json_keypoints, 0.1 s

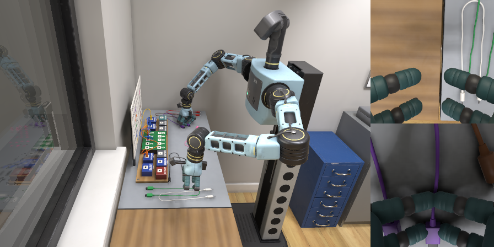R 401 -364 -8, 0 0 -100, -82 -58 0, 0, tips 19 -4 109, 19 7 109, -19 13 108, -19 -12 108. L 438 379 137, 12 0 -99, 0 -100 0, 20, tips 19 18 109, 19 -18 109, -19 -18 109, -19 18 109. Base. Camera 524 1174 854, -7 -87 -48, -100 6 4
{"right": {"points": [400.9, -364.3, 112.0, 409.5, -358.6, -8.0, 393.1, -370.2, -8.0], "thumb": [18.6, -3.5, 109.0], "index": [18.6, 7.4, 108.8], "middle": [-18.6, 13.2, 107.6], "ring": [-18.6, -12.3, 107.8]}, "left": {"points": [424.0, 378.6, 256.1, 438.4, 359.0, 136.9, 438.3, 399.1, 137.0], "thumb": [18.6, 18.3, 109.5], "index": [18.6, -18.0, 109.0], "middle": [-18.6, -18.0, 109.1], "ring": [-18.6, 17.8, 109.2]}, "base": [0.0, 0.0, 0.000]}

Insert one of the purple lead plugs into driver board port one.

{"right": {"points": [403.1, -366.5, 125.4, 411.3, -360.4, 5.4, 394.9, -371.9, 5.4], "thumb": [18.6, 9.5, 97.1], "index": [18.6, -11.5, 90.9], "middle": [-18.6, -4.2, 92.7], "ring": [-18.6, 4.6, 92.9]}, "left": {"points": [424.5, 378.2, 256.0, 438.9, 358.5, 136.8, 438.8, 398.8, 136.9], "index": [18.6, -18.2, 109.1], "middle": [-18.6, -18.2, 109.3], "ring": [-18.6, 18.1, 109.4]}}
